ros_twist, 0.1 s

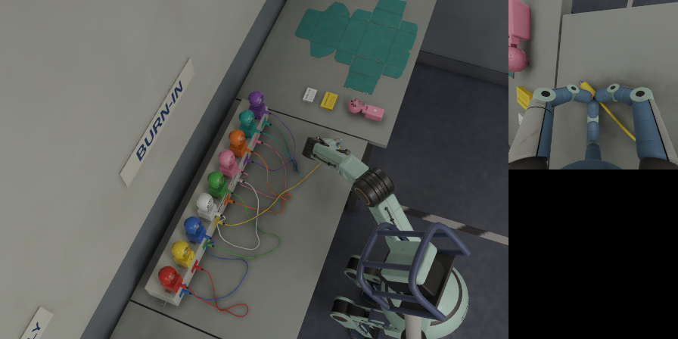R 403 -392 8, -22 -56 -80, 29 74 -60, 6, tips 0 -11 132, 10 5 133, -9 5 133. Base. Camera 211 709 1868, 22 -42 -88, -92 -40 -4

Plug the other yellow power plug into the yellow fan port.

twist: {linear: {x: 0.001, y: 0.002, z: 0.011}, angular: {x: 0.00, y: 0.00, z: 0.00}}
gripper: {position: 0.000}
thumb: {thumb_x: 0.000, thumb_y: 0.018, thumb_z: -0.004}
index: {index_x: -0.023, index_y: -0.012, index_z: -0.014}
middle: {middle_x: 0.022, middle_y: -0.006, middle_z: -0.006}
cmd_vel: {linear: {x: 0.000, y: 0.000}, angular: {z: 0.00}}
